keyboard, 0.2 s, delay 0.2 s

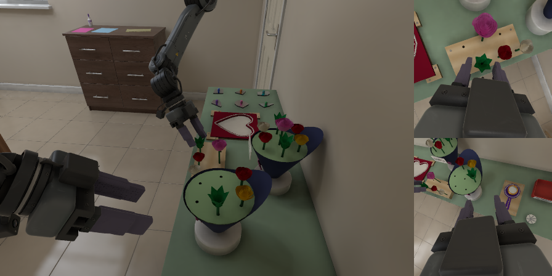R -100 279 221, 71 65 29, 38 0 -93, 50. L -31 461 651, 50 79 -35, -59 2 -81, 49. Base. Camera 559, 0 58 82, 100 0 0

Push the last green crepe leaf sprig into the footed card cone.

L> x6
